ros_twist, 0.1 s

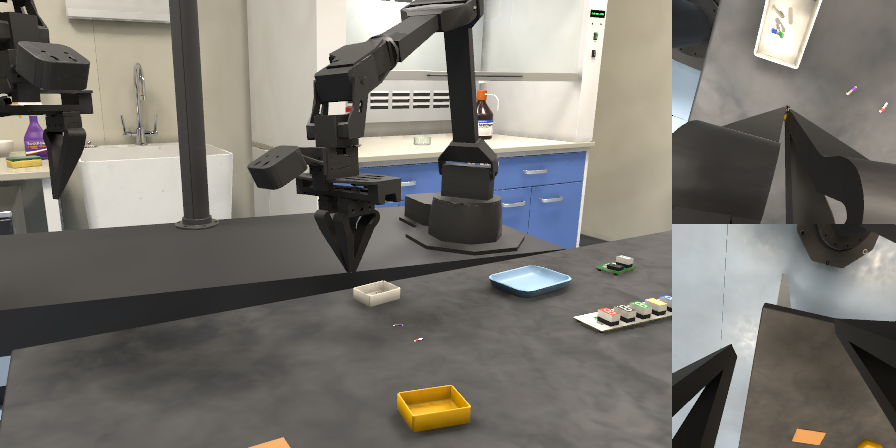R 307 -201 156, 3 0 -100, -59 81 -2, 66. L 353 135 61, 6 3 -100, 94 33 7, 2. Camera 928 -68 259, -92 30 -24, 31 95 0

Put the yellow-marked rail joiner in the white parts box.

right_twist: {linear: {x: 0.000, y: 0.000, z: 0.000}, angular: {x: 0.00, y: 0.00, z: 0.00}}
right_gripper: {position: 0.066}
left_twist: {linear: {x: -0.078, y: 0.132, z: -0.032}, angular: {x: 0.01, y: 0.01, z: -0.20}}
left_gripper: {position: 0.000}
